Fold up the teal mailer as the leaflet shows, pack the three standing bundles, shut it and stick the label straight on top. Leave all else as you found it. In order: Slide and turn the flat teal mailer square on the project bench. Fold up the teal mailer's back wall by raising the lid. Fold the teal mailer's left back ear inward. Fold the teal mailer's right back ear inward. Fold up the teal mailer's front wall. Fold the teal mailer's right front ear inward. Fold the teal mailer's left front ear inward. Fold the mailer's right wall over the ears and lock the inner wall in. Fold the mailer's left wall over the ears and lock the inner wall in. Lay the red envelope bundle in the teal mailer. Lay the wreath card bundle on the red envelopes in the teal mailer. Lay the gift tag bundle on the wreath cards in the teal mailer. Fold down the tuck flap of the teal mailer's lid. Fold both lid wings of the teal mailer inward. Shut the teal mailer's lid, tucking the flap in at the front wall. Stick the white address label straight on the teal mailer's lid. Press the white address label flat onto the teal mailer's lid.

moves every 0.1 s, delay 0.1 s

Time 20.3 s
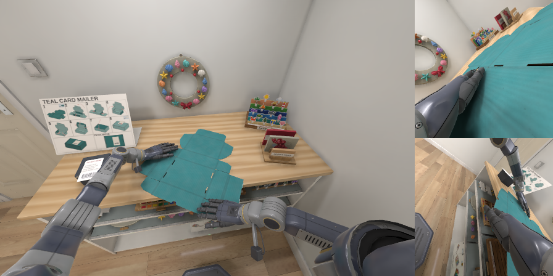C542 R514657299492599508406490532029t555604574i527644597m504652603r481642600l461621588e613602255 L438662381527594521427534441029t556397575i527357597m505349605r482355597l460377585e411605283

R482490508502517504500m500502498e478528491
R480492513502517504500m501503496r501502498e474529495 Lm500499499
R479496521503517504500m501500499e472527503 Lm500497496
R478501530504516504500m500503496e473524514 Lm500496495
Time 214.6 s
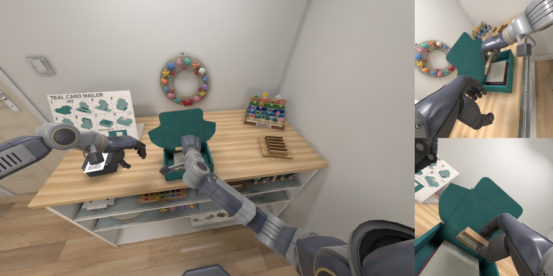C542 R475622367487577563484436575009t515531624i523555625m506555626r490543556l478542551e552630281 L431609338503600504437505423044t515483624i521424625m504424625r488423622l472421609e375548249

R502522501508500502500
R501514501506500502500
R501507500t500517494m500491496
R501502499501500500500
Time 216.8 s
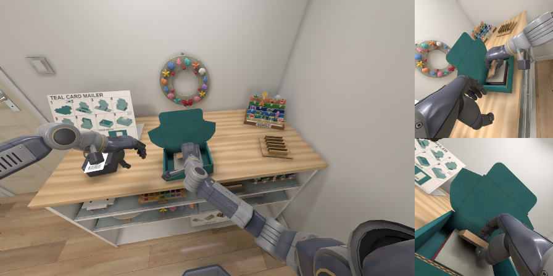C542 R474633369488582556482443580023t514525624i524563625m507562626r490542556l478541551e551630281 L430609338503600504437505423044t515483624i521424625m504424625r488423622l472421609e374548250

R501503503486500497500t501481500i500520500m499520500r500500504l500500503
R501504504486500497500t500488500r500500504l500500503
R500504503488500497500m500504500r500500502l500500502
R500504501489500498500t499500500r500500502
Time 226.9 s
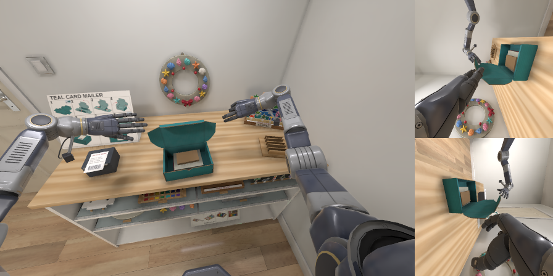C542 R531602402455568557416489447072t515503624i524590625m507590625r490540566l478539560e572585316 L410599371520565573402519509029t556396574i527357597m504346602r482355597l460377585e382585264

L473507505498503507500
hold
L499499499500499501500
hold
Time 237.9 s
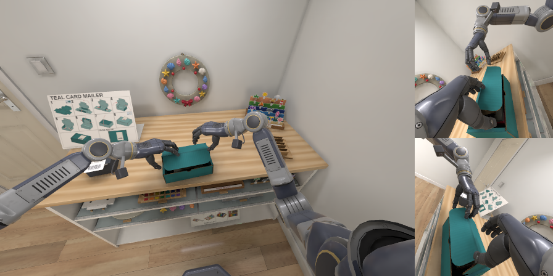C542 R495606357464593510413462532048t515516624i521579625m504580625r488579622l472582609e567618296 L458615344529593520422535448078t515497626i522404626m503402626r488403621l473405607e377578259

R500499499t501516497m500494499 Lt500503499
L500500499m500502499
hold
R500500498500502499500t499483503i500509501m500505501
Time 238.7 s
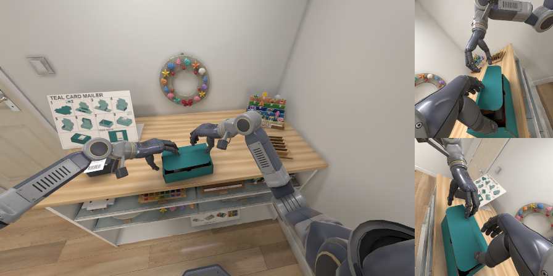C542 R491607355478597510418476553047t515516625i521578625m504578625r488579622l472581609e566617297 L458615344529594519422535448084t515502624i522403625m504404625r488403621l473405607e377578259

R489503493494523490500 L500501500500500501500i499502501
R490506495494523492500 Li498502501
R492508497495521494500
R494510498496519497500 L499499500i498503500
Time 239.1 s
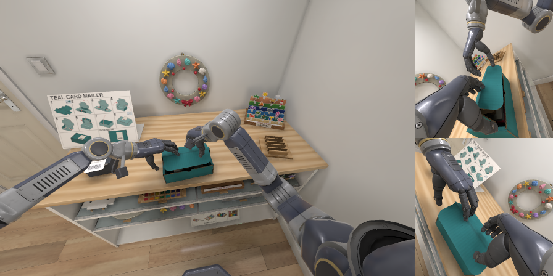C542 R487610352497600505443494582048t515516625i521578625m504579625r488579622l472581609e557612304 L458615344529594519422535448084t515502624i522403626m504404625r488403621l473405607e378578259

R495511499496518498500 L491492501500500501500
R496510499496516498500 L484485505500501503500i498503500m499500500
R498505499498509498500 L487489516500505508500i499501500
R500502499500503499500 L495496529500508512500i500499500e513481536
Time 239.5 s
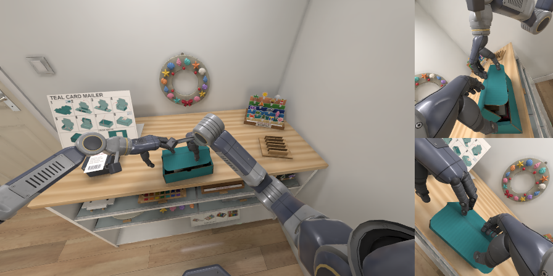C542 R485613352500600501461499592048t515516625i521579625m504579625r488579622l472581609e553611305 L453612346526595519420532449082t515502624i520405625m504404625r488403621l473405607e377576259

Rm500499500 L500500536501509513500i501498500m500499500e519481542
L500502537501510514500
L500502536501510514500
L503504536502509513500
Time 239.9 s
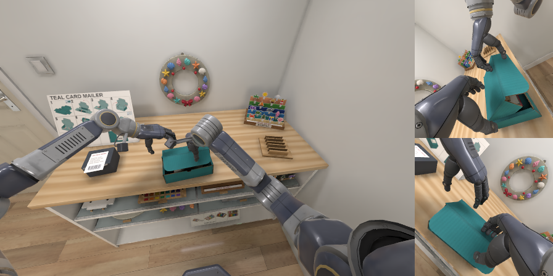C542 R485613352500600501463499593049t515515625i521579625m504579625r488579622l472581609e552611305 L451613363507598517408512464084t515502624i521404626m504404625r488403621l473405607e388568279

L509509537502507511500e537494539
L517516537501505509500e542496537
L524521534501503505500
L527524529501501502500
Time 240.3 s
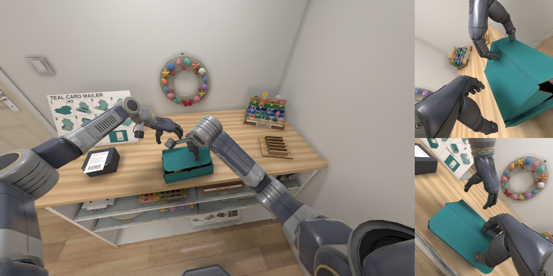C542 R485613351500600501462499593049t515515625i521579625m504579625r488579622l472581609e552611305 L457619380496598518404501472084t515502624i521404626m504404625r488403621l472405607e405567295

R500500499 L528526527
Ri499499500m500499500 L527525525
L517515514
L505504503
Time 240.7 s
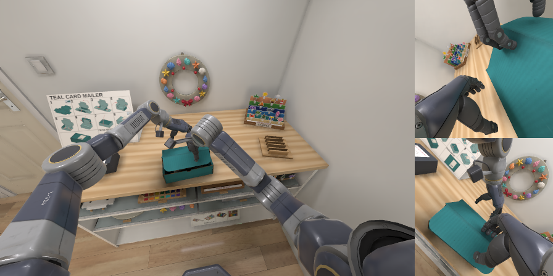C542 R485613351500600501462499593048t515515625i521578625m504579625r488579622l472581609e552611305 L468629390495598518404500473084t515502624i521404626m504404625r488403621l472405607e421571302

L499500499
Ri500499500m499499500
hold
Ri501499500
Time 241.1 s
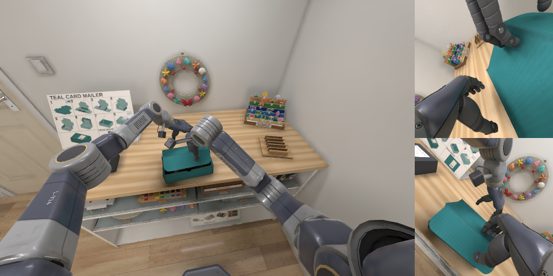C542 R485613351500600501462499593048t515515625i520578625m503579625r488579622l472581609e552611305 L468629390495598518404501472084t515502624i521404626m504404625r488403621l472405607e424572303

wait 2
L500498497
Rm501498500
Rm501498499
Ri500499499 L500499498
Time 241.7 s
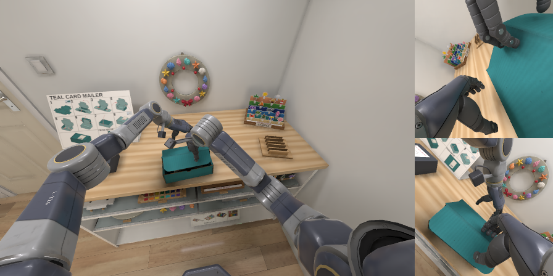C542 R485613351500600501462499593048t515515625i521578625m504578625r488579622l472581609e552611305 L468629390495598519404500472084t515502624i521404626m504404625r488403621l472405607e423572303

hold
Rm500499500 L500506497
L501518495
L502522493
Ri500500501 L502516491
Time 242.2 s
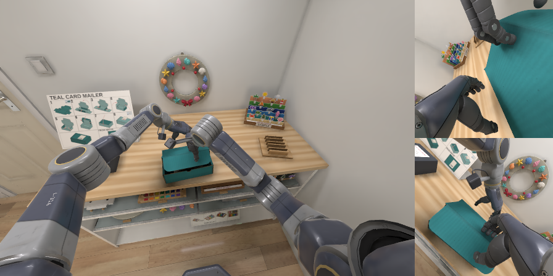C542 R485613351500600501462499593048t515515625i521578625m504578625r488579622l472581609e552611305 L468633389495598518404500472084t515502624i521404626m504404625r488403621l472405607e423574302

R500501498502500501500 L502507492e495502497
R500503497505500503500 L501502493
R501504496508500504500m500500501 L501499495
R502504496509500504500e511513487 L501499496
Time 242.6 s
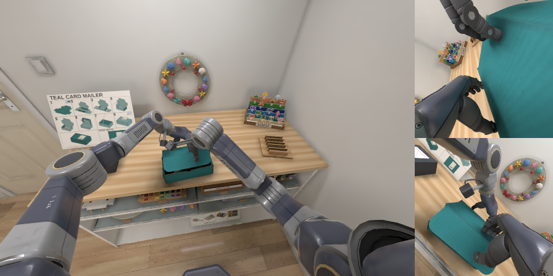C542 R485614351498600505462495593048t515515625i521578626m504578625r488579622l472581609e553613303 L469638387495598519404500472084t515502624i521404626m504404625r488403621l472405607e420576301

R501506498511500504500 L501499497
R500508501514501505500 L501499497
R500508502514500505500 L501499496
R499508504512500505500 L501499495500501500500
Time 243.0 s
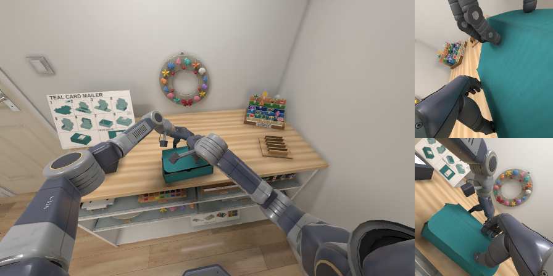C542 R485616351492597522464477590048t515515625i521578626m504578626r488579622l472581609e558620295 L469637386495598519404501472084t515502624i520404625m504404625r488403621l472405607e419576301

R498509508507500503500m500501500
R498509511 L501500497i502500500
R498509510500500500500 L501500497
R499508506
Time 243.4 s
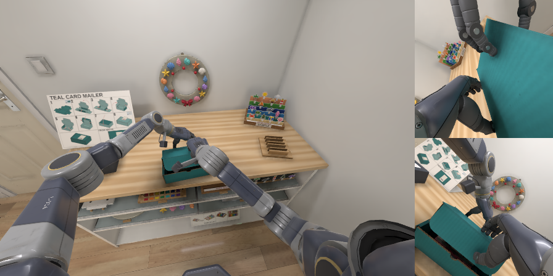C542 R484620355487594532465466587049t515514625i521578626m504578626r488579622l472581609e559625289 L469637385495598519404500472084t515502624i520403625m504404625r488403621l472405607e418576300

R500509501501500500500t500502500
R502510498503500501500t500503500 Li503500500
R502510496503500501500t500504499 Lt500501500
R502509495
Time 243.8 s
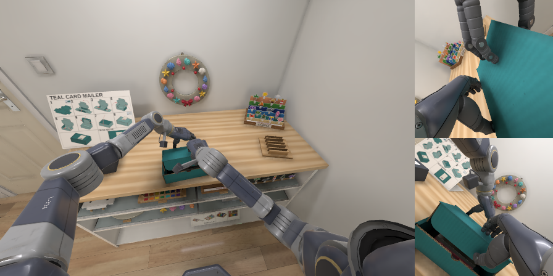C542 R484623356487593533465464586051t515513625i521578626m504579626r488579622l472581609e560626286 L469637385495598518404501472084t515502624i520403625m504404625r488403621l472405607e418576300

R501507496t499505499m500499499 Li503501500
R501505498
Rt499507499m500497499
Rt499507500 Lt500499500
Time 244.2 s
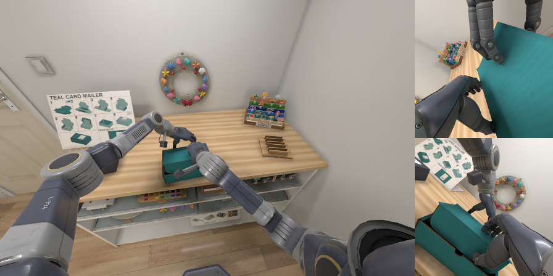C542 R484626355486593535465462586053t515512624i521580626m504580625r488579622l472581609e560628282 L469637385495598518404501472084t515503624i521404625m504404625r488403621l472405607e418576300

Rt499508500
R501503499498501499500t499501500i500504499m501503499r500506500l501504500
R501505497495501498500t499500500i500505499m501504500
R502506494490501496500t499499500i500505500l500504500
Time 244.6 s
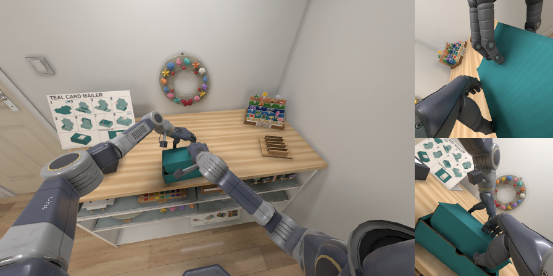C542 R484626354487593533465464587055t515513624i521582625m504582625r488582622l473584609e560628282 L469637385495598518404501472083t515502624i521404625m504404625r488403621l472405607e418576300

R502506493487501495500t499500500i500503500m500502501l500502500 Li503500501
R502506492484500494500t500498500e496485524
R502506492483500493500m500499500l500501500
R502506494483500493500t501498500i500499500m500497500 Li501501500
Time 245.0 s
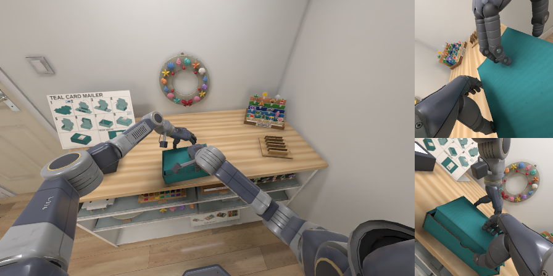C542 R485629351494599514464484592061t514511624i521586625m504588625r488585622l473587609e559624289 L469637385495598518404501472084t515502624i523403626m504404625r488403621l472405607e418576300

R500507496485500494500m500495500 Li500501500
R500505499488500495500i500498501m500495500
R500503500491500496500t500499500m500495500 Li499501500
R500502499494500498500
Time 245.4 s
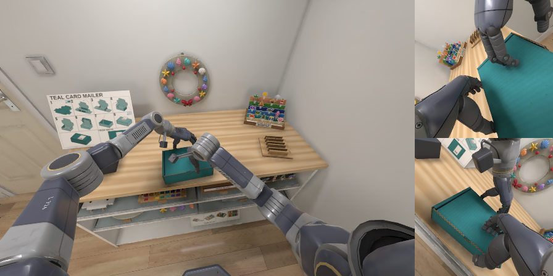C542 R485631349503600494463506593060t515510624i521585625m504585625r488585622l473587609e555619297 L469638385495598518404501473084t515502624i523403626m504404625r488403621l472404607e418576300

Ri500499500
Rm500501500
Rm500502500
Ri500498500 Li499500500
R501497499 L500493500
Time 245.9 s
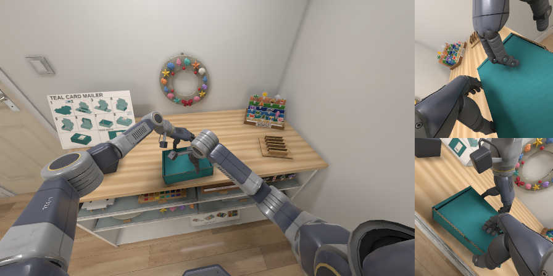C542 R485631349503600491464509593060t515509624i521586625m504584625r488585622l473587609e554617299 L469638385495598518404501473083t515502624i522404626m504404625r488403621l472404607e418577300

R501488499 L499481503
R506480502502498501500 L495472500499498500500
R516478506506494503500 L488470492498494500500
R523480510509492505500 L478473482496490500500e471482489
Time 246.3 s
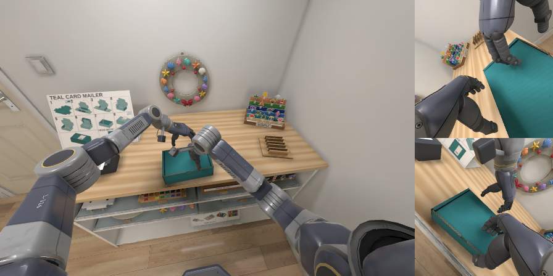C542 R487625350503600493461508592060t515509624i521584625m504584625r488585622l473587609e554616300 L467629385495598517404500470083t515502624i521404626m504404625r488403621l472404607e417573300

R526484511510491506500 L470478473494486499500e461480480
R527486512510490506500 L466481468493484499500e461482477
R527486512510490506500 L465482466492484499500e464482474
R527486512510490506500 L465482467492483499500e468480472
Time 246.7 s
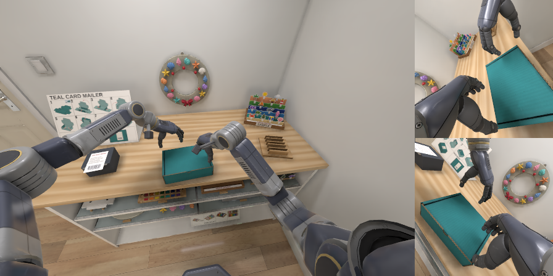C542 R498618356494600508448490585060t515509624i521584625m504584625r488585622l473587609e563619296 L454619373493600507413498451083t515502624i521404626m504404625r488403621l472404607e401565292

R527487511510491505500 L465483467492483499500e472483472
R521489509508493504500 L474487474493487499500e481486478
R510495504 L488494487
R503499501501499501500
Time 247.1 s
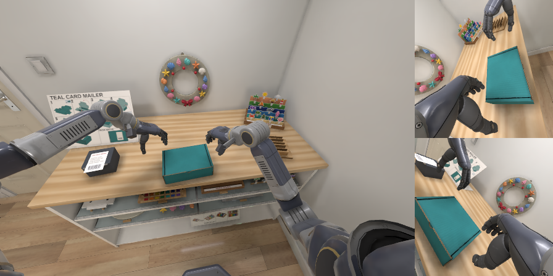C542 R508613361485597519440476576060t515509624i521584625m504584625r488585622l473587609e570621290 L441613361494600496425493434083t515502624i521404626m504404625r488403621l472404607e388556280

hold
hold
hold
B499501500
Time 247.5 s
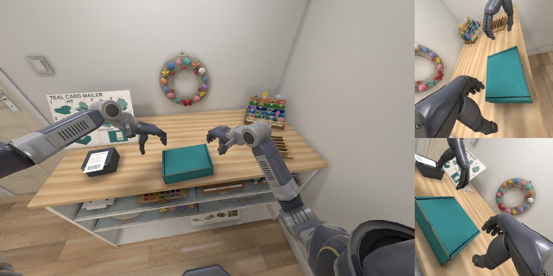C542 R508613361485597519439475576060t515509624i521584625m504584625r488585622l473587609e571621289 L441613361494600495425493434083t515502624i521404626m504404625r488403621l472404607e388556279

B495508500
B488521499
B482534498
B478541498
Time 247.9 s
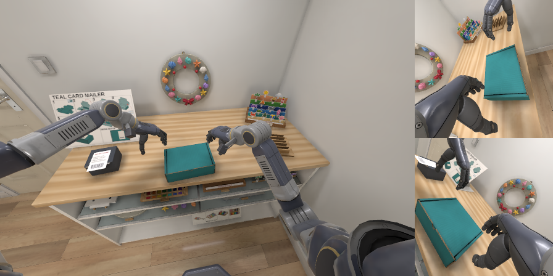C543 R507614361484597519440475576060t515509624i521584625m504584625r488585622l473587609e570621289 L440613360494600495425492434083t515502624i521404626m504404625r488403621l472404607e387556279

B477541499
B481534499
B489521499
hold
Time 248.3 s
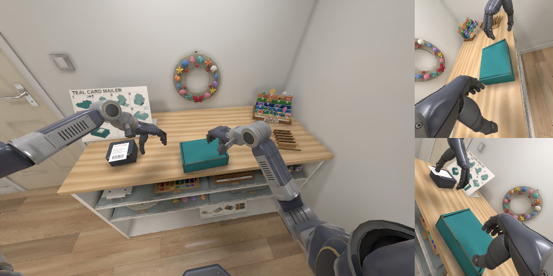C542 R509613362485597520439475576060t515509624i521584625m504584625r488585622l473587609e573622291 L442613362495600496425494434083t515502624i521404626m504404625r488403621l472404607e390556281

hold
hold
hold
hold
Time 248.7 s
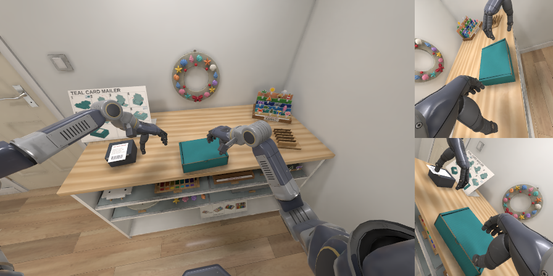C542 R508614361484597519440475576060t515509624i521584625m504584625r488585622l473587609e570621288 L441614361494600495425492434083t515502624i521404626m504404625r488403621l472404607e387556279

hold
hold
hold
hold
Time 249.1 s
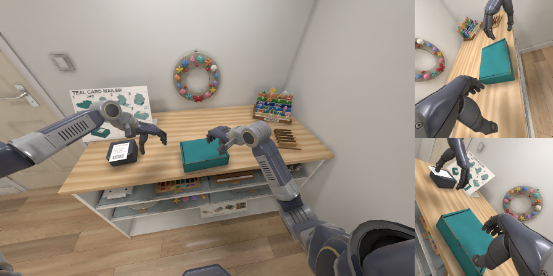C542 R508613362485597519440475576060t515509624i521584625m504584625r488585622l473587609e571621289 L441613361495600495425493434083t515502624i521404626m504404625r488403621l472404607e388556279

hold
hold
Lt500502500i501497500m500499500r500504500
Lt500505500i502494500m501496500r500524496l501513503
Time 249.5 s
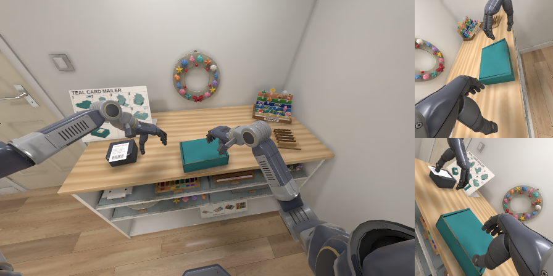C542 R508613361485597519440475576060t515509624i521584625m504584625r488585622l473587609e571621289 L441613361494600495425493434084t515502624i521404626m504404625r488403621l472404607e388556279

Lt500508499i503493499m502493500r501549476l505542496
Lt500508499i502494499m502492500r502550452l507556472
Lr503529454l504539452
Lm501497500r502509473l501514461
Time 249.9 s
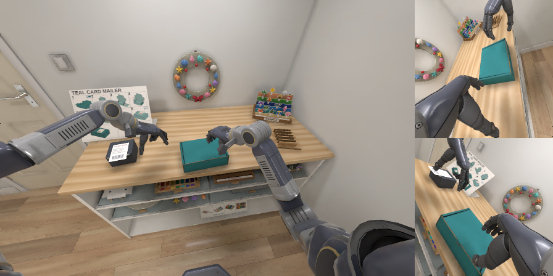C542 R508613361485597519440475576060t515509624i521584625m504584625r488585622l473587609e571621289 L441613361494600495425493434096t515511623i523395625m506396626r489457586l478457593e388556279

Ll500500481
Lr500500494l501499493
R501500502500498499500t500506500i500494500m500494500r500494500l500494500 L497501501501498500500t500490501i500508501m500505499l501499495
R505500510501491497500t500508500i500492500m500491500r500492500l500492500 L486507508505492500500t500484502i500514501m500511500l500499497
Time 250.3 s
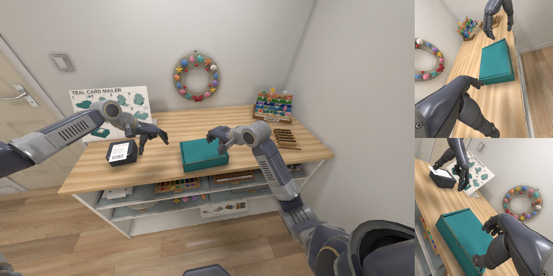C542 R508613362485597519439476575060t515509624i521584625m504584625r488585622l473587609e571621289 L441613361494600495425493434096t515512623i523395624m506394626r490460568l479461562e388556279

R508500518503485496500t500506500i500497500m500499500r500494500l500494500 L476512515509487499500t500485501i500513501m500512500r500500499
R509501521503482495500i500497500m500497500r500497500 L473512516511485498500t500488500i500511500m500512500
R508501520503482495500t500503500i500495500m500495500r500495500l500496500 L473510515512485498500t500489500i500511500m500512500e490507486
R508500520503482495500t500504500i500495500m500495500 L473507514513486498500t500488500i500510500m500512500e491506487
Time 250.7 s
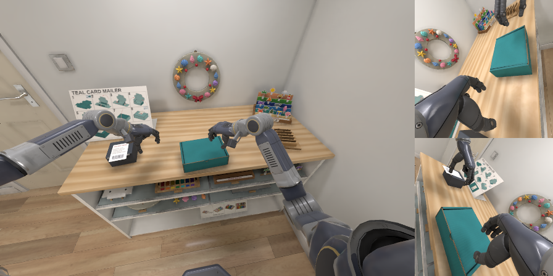C542 R511614370487597519422478559047t515516624i521577625m504578625r488577622l473580609e574617294 L431618368496600508440504420068t515494625i523412626m506409625r490460566l479461560e384559275

R509500520503482495500t500504500i500496500m500495500l500496500 L474504512513487497500t500495500i500509500m500512500e491507486
R509501520503482495500m500499500 L475502510514487496500t500497500i500504500m500505500e491507486
R509501521503483495500t500509498i500495499m500497499 L474500510514487496500t500498500i500503500m500504500e492505487
R509501521503483494500t500501500i500499500m500499500 L475497508514489496500t500496499i500503499e493504488
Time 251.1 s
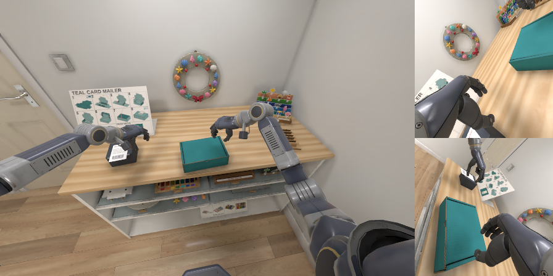C542 R516614380490597520407484531036t515522624i521571625m504573625r488573622l473575609e575605304 L417620375498596529460526412049t515486625i523421626m506421625r490460566l479461560e379562266

R509501520503482494500i500501500 L476495506515490496500t500501500i500501500m500501500
R509501520503482495500t500497501 L478493503516491495500t500499500m500501500
R509500520504482495500 L481490501516492495500
R509501520504482494500 L482488499517492495500t500499500
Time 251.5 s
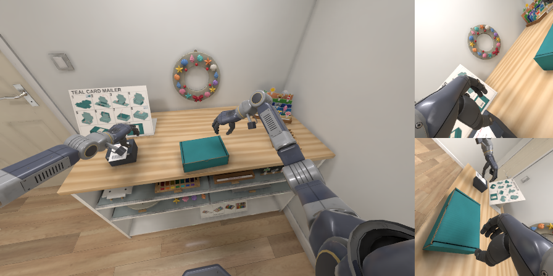C542 R519615389492597521401490507036t515521624i521572625m504572625r488573622l473575609e573596311 L408617378499588548473546415047t515485624i523422626m506422625r490460566l479461560e376564261

R507501518503485495500 L483488498515494495500
R504500509501492497500 L489493498508496498500
hold
R502500499501500500500 L502498499
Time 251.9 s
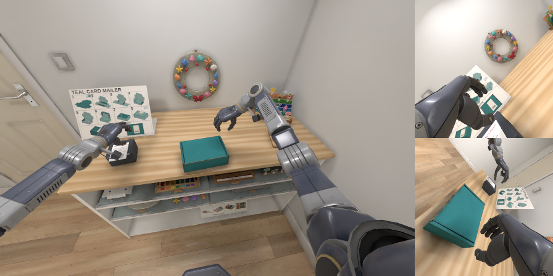C542 R521615395494597523401496489036t515521624i521572625m504572625r488573622l473575609e567584318 L403613378499579562483561422046t515484624i523422626m506423625r490460566l479461560e377584251

R502500499
hold
L502496500502501499500
L507486502508504498500
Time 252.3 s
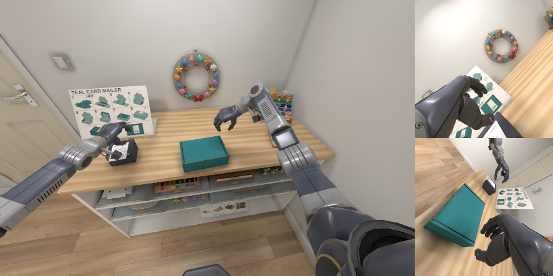C542 R521615395493597524401496489036t515521624i521572625m504572625r488573622l473575609e567585318 L403612378499578562482561423046t515484624i523422626m506423625r490460566l479461560e377584251

L510477504513505497500
L508475502515504496500
L503477498516503495500
L496481493516503495500
